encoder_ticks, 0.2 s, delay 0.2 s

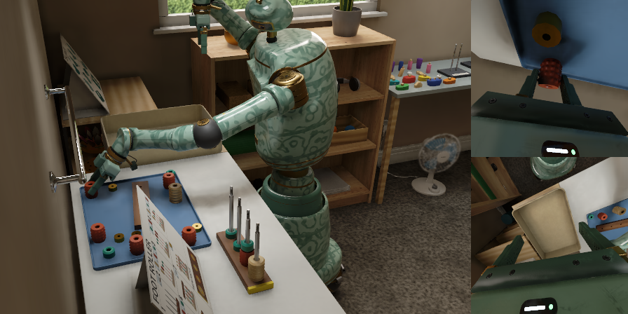R joints 144 31 -82 110 -93 129 -140, 352 -102 411, 1 0 -100, -1 100 0, 110. L joints 85 24 -87 57 58 -62 79, 767 237 39, 65 14 -75, -21 98 0, 43. Torso joints 232. Base. Camera 522 1743 933, -14 -87 -47, -99 16 1
3681,2396,1110,3294,988,3515,450,110,3017,2320,1058,2700,2705,1347,2950,43,232,0,0,2048

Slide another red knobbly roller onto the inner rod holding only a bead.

3681,2396,1111,3295,989,3515,451,110,3044,2411,1081,2848,2741,1253,2992,33,232,0,0,2048
